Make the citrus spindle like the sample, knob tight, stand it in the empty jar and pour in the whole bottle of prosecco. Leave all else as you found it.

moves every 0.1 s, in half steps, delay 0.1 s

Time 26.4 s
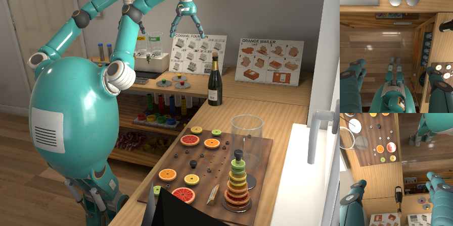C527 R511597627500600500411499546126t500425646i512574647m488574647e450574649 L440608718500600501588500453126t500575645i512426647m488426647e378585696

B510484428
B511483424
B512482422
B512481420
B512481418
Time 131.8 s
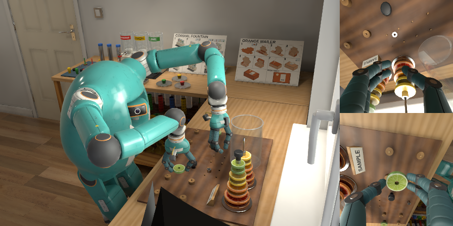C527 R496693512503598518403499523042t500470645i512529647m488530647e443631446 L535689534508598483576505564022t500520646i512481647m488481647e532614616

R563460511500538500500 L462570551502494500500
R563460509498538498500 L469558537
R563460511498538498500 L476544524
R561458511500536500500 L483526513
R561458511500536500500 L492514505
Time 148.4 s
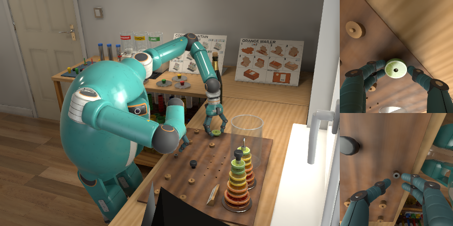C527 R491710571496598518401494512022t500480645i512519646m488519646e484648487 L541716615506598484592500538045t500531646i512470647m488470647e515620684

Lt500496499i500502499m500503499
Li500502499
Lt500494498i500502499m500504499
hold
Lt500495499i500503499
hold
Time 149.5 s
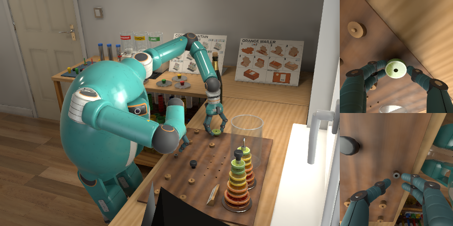C527 R491710571496598518401494512022t500480645i512519646m488519646e484648487 L541714614506598484593500538042t500530645i512471646m488471647e514619685

L495424461
L497416446
L500416434502502500500
L502420428e530472452
L505424422500500500500e531468446
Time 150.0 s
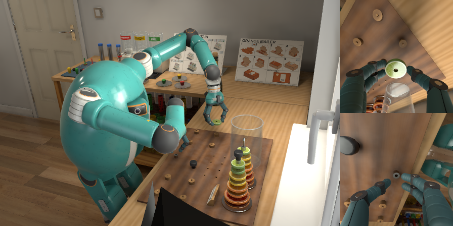C527 R491710571496598518401494512022t500480645i512519646m488519646e484648487 L540694603507599484593500538042t500530645i512471646m488471647e516613681

L507430418
L509432416
L510440412
L512442409
L514448405
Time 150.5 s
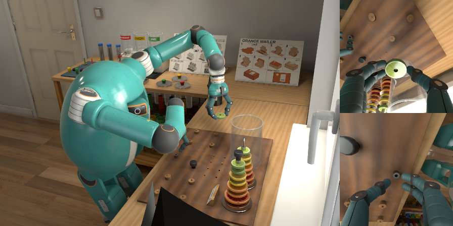C527 R491710571496598518401494512022t500480645i512519646m488519646e484648487 L542675581507599485593499538042t500530645i512471646m488471647e525606663

L516454403e520478411
L518460403
L520466401
L523476398
L525482396
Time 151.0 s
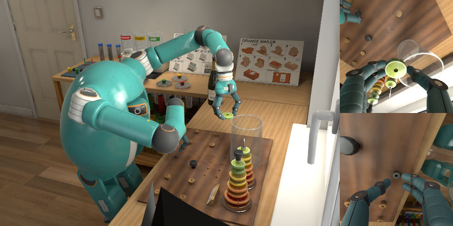C527 R491710571496598518401494512022t500480645i512519646m488519646e484648487 L546663555506599485593500538042t500530645i512471646m488471647e530602637

L527492398e495506393
L529504400e489512393
L528514412e486522402
L524520432e485526422
L518518455e486520449
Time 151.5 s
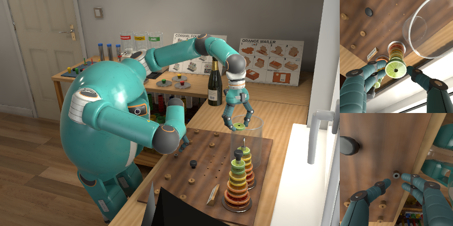C527 R491711571496598518401494512022t500480645i512519646m488519646e484649487 L552662528506599485593500537042t500530645i512471646m488471647e528606608

L508514477
L503510492
L502504498
hold
hold
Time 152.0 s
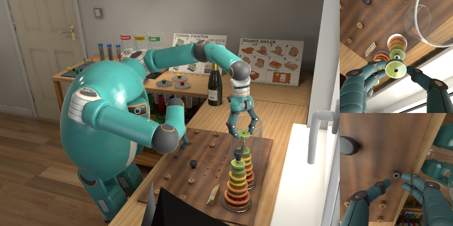C527 R491710571496598518401494512022t500480645i512519646m488519646e484648487 L555665521507599485593500538042t500530645i512471646m488471647e526609601

hold
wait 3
R500506500 L502502500
R500514500 L504506502
R500526500 L504514502
R500534500502500500500 L502520502
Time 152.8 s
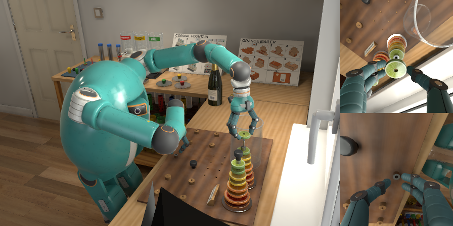C527 R491712571496598518401494512022t500480645i512519646m488519646e484649487 L555666521507599485593500538042t500530645i512471646m488471647e526609601

R500530500 L500524500
R500518500t500504500i500496500m500496500 L500528500
R500508500i500495500m500495500 L500534500
Rt500505500 L500538500t500497499i500502500m500503499
Rt500504500i500495500m500495500 L500528500t500499500i500501500m500501500
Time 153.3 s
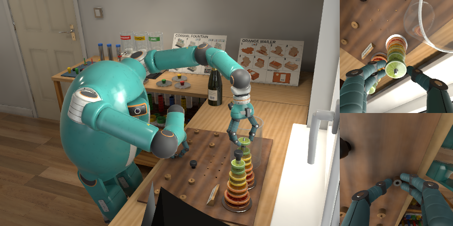C527 R491718571496598519401494512016t500483645i512516647m488516647e482653487 L555674521507599485593500538042t500530645i512471646m488471647e527613601

Rt500504500i500495500m500495500 L500516500t500501500i500499500m500499500
Rt500505500i500495500m500495500 Lt500502500i500498500m500498500
Rt500499500i500495500m500501500 Lt500503500i500496500m500496500
Rt500502499i500498499m500498499 Lt500504500i500495500m500495500
Rt500503498i500497498m500496498 Lt500507500i500494500m500493500
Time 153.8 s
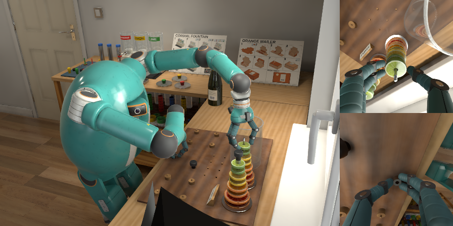C527 R490718571496598519401494512011t500485646i512512647m488513647e482653487 L555677521507599485593500538047t500532646i512468647m488468647e528615601

R502502500i500498499 Li500495500m500495500
Rt500504499 Lt500504500
Rm500497499 L500500500
hold
hold
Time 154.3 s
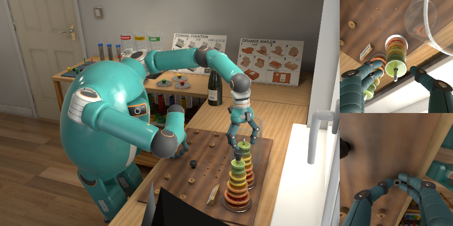C527 R491718571496598519401494512010t500486645i512512646m488512647e483653487 L555677521507599485593500538059t500538646i512463646m488463647e528615601

L500498500
L500494502t500504500i500496500m500496500
L495484510t500512500i500487500m500487500
L490474519t500520500i500479500m500479500e504474526
L480460540498500500500t500523500i500476500m500477500
L471452560496500498500
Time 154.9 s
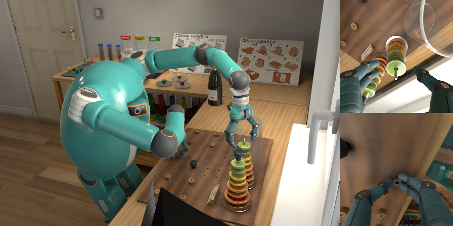C527 R491718571496598519401494512009t500486645i512512647m488512647e483653487 L554673523507599484593499538079t500548646i512453647m488453647e528612604

L465448577490500495500
L462450587484500495500
R500496500 L462454595480500494500i500499500e494468640
R502490498 L461460599479500492500e482476643
R511476493 L461468603479502492500e469486646
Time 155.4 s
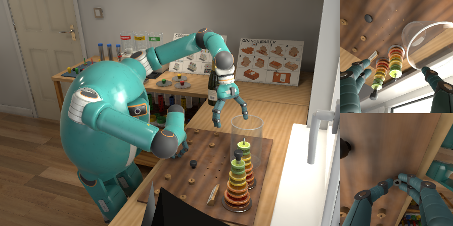C527 R491718571496598519401494512010t500486646i512512647m488512647e483653486 L546660544512596473593499538111t500564646i512436647m488437647e530602634

R523464484 L463472603477502492500e455496645
R541454469500504500500 L465478603477500492500e442504644
R558444455500512500500 L465484605479500492500e426508638
R565442447500522500500 L463496605483500492500
R569438448500532500500 L465500599487500493500
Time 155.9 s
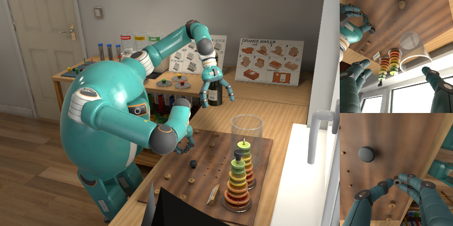C527 R499707565497598519402494516010t500486646i512512647m488512647e482646481 L536653572520586453593500538112t500565646i512436647m488437647e517601674

R567442449500536500500 L471512582492500497500
R565444449500538500500 L477520558
R562448451500538500500 L487520533
R560450455500538500500 L495514514
R558450455498538500500e497462492
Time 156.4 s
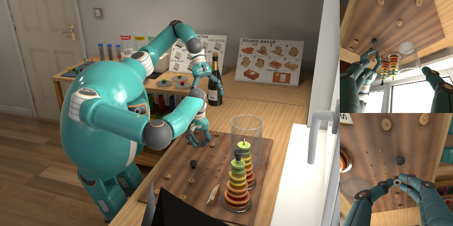C527 R517691551503598520412494547010t500486646i512512647m488512647e479636474 L529656591522582447593499538112t500565646i512436647m488437647e498604694

R558450457498538500500e496462496
R560450455500538500500e498468498
R562448453500538500500 L500500500
R567448449500536500500
R571440448500534498500
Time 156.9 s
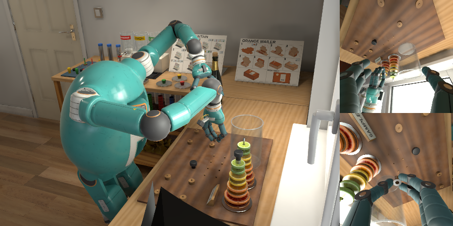C527 R533678538509598517434493575010t500486646i512512647m488512647e478627473 L529657591522582447593500538112t500565646i512436647m488437647e498605695

R571442448498528498500
R567446449498520500500
R558454457500512500500
R547466466
R530480478
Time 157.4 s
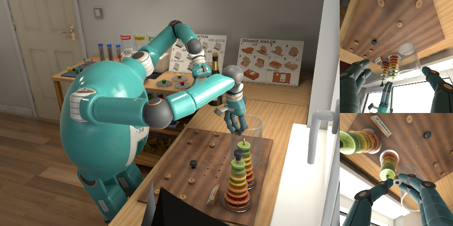C527 R551663524513598515453493588010t500486646i512512647m488512647e481619478 L529657591522582447593499538112t500565646i512436647m488437647e498605695

R515492487
hold
hold
hold
hold
hold
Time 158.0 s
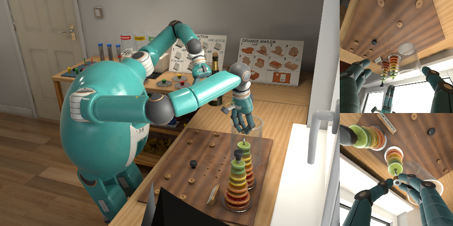C527 R555660521513598514453494588010t500486646i512512647m488512647e482618481 L529657591522582447593499538112t500565646i512436647m488437647e498605695

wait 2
R500502500
R502508500
R502518502i500497499m500498500
R502526502
R502526500
R500522500
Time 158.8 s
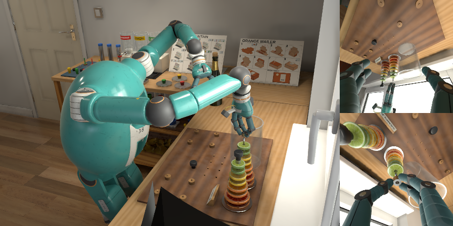C527 R556665521513598514453493588010t500486646i512512647m488513647e482620480 L529657591522582447593499538112t500565646i512436647m488437647e498605695

R500518500
R500518500
R500524500
R500528500t500503499i500498499
R500522500t500501500i500499500m500499500
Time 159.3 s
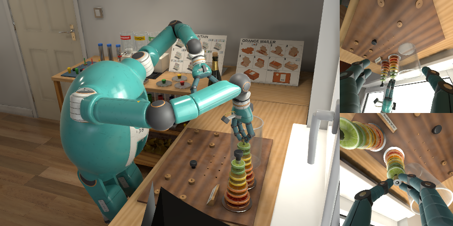C527 R556671521513598514453493588010t500486646i512512647m488513647e482623480 L529657591522582447593499538112t500565646i512436647m488437647e498605695

R500512500t500499500i500501500m500501500
Rt500498500i500502500m500502500
Rt500496500i500504500m500504500
Rt500495500i500505500m500505500
Ri500506500m500506500
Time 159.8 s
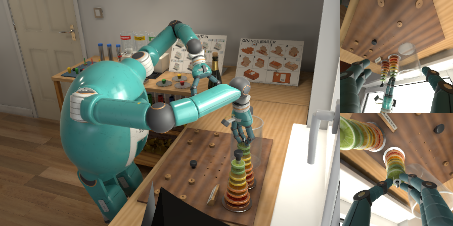C527 R556673521513598514453494588015t500483646i512515647m488515647e482624479 L529657591522582447593499538112t500565646i512436647m488437647e498605695

Ri500504500
hold
R500498500m500500499
R498494500t500495500i500505500m500504499
R492488497t500490500i500510500m500509500
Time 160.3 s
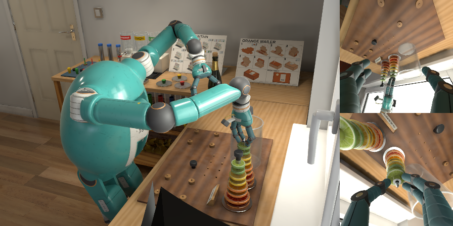C527 R556673522513598514453493588023t500479646i512519647m488520647e482624479 L529657591522582447593499538112t500565646i512436647m488437647e498605695

R478486496m500509500
R456490502
R435502510498498502500
R426522526496496504500
R425540538496496506500
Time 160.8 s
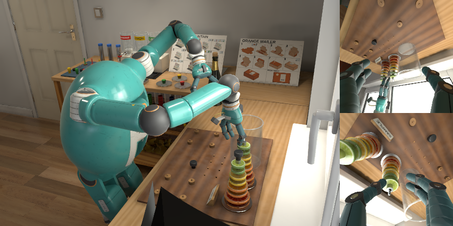C527 R545671523513598513452495588042t500470646i512529647m488529647e478623473 L529657591522582447593499538112t500565646i512436647m488437647e498605695

R428550546493496507500
R434556549493494509500
R437560551493494509500
R439562551491494509500
R441564551491494507500
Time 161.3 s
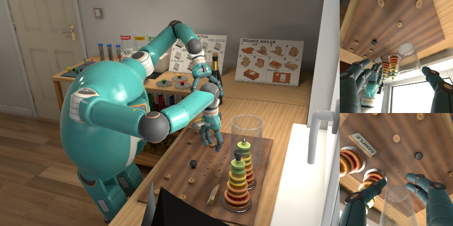C527 R526686536505600507449497586042t500470646i512529647m488529647e477628472 L529657591522582447593499538112t500565646i512436647m488437647e498605695

R443564551493496507500
R446562548495496508500
R448558540496496506500
R459550529
R470538520
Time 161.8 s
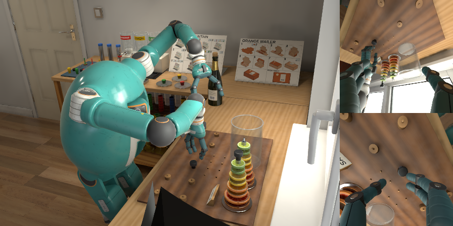C527 R511703548499600501445499584042t500470646i512529647m488529647e482636479 L529657591522582447593499538112t500565646i512436647m488437647e498605695

R483524511
R494512503
hold
hold
hold
hold
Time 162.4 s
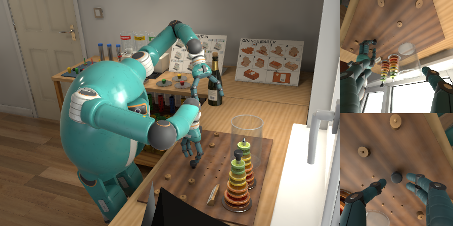C527 R508707550499600501445498584042t500470646i512529647m488529647e482640480 L529657591522582447593499538112t500565646i512436647m488437647e498605695

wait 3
R500506502
R502512502
R502526502
R502536500
R500530500
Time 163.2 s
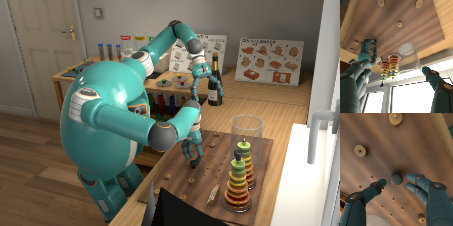C527 R509711550499600501445498584042t500470646i512529647m488529647e482642480 L529657591522582447593499538112t500565646i512436647m488437647e498605695

R500518500
hold
hold
Rt500505500i500495500m500495500
Rt500506500i500494500
Rm500495500
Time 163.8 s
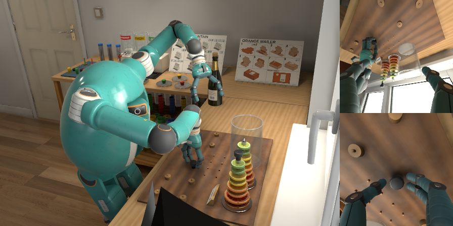C527 R509715550499600501445498584041t500470646i512529647m488528647e482645481 L529657591522582447593499538112t500565646i512436647m488437647e498605695

Rt500506500i500494500m500495500
Rt500506500i500494500m500495500
Rt500506500i500494500m500495500
Rt500506500i500494500m500495500
Rt500502499i500498499m500498499
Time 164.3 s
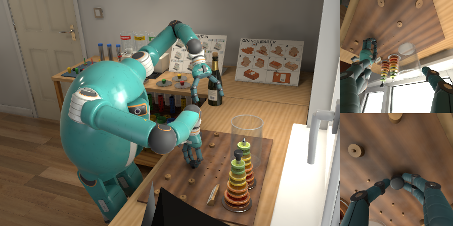C527 R509715550499600501445498584025t500479646i512520647m488521647e482645481 L529657591522582447593499538112t500565646i512436647m488437647e498605695

Rt500504498i500497499m500497499
R500502500
hold
hold
R500496502
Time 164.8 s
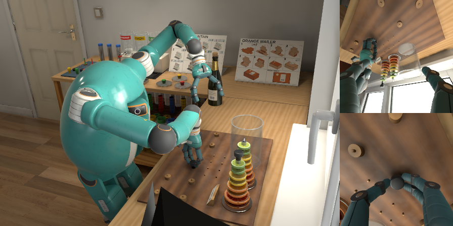C527 R509715550499600501445499584024t500479646i512520647m488521647e482645481 L529657591522582447593499538112t500565646i512436647m488437647e498605695

R502486500
R504466496e502472496
R511446493
R529428484
R547418472500502500500
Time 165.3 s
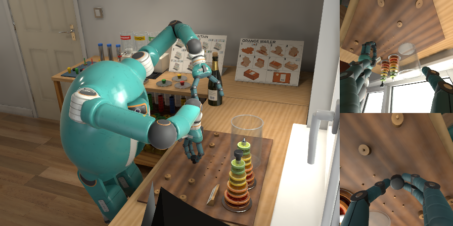C527 R511706549500600501445499584024t500479646i512520647m488521647e482640480 L529657591522582447593499538112t500565646i512436647m488437647e498605695

R557414467500504500500
R559414465500504500500
R557412465498504500500
R557412465498506500500
R557410467500506498500
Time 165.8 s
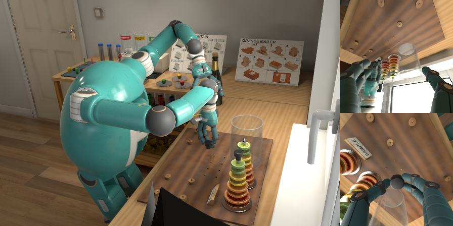C527 R526682540500600501448499586024t500479646i512520647m488521647e482627479 L529657591522582447593499538112t500565646i512436647m488437647e498605695

R555412467500504498500
R557412467500504500500
R559416467500504500500
R565426463498504500500
R570440460
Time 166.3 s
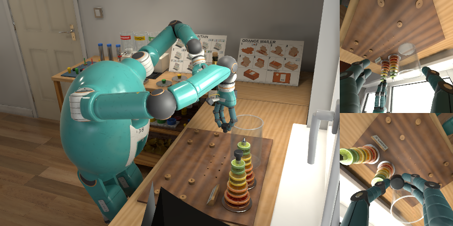C527 R541659530500600502452498588024t500479646i512520647m488521647e483615483 L529657591522582447593499538112t500565646i512436647m488437647e498605695

R566470461
R555496467500502498500
R536510477
R517508489
hold
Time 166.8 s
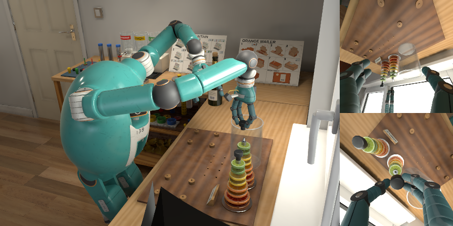C527 R555654522500600502453498588024t500479646i512520647m488521647e487611494 L529657591522582448593499538112t500565646i512436647m488437647e498605695

R502502500
hold
hold
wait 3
R500504500
R500510500
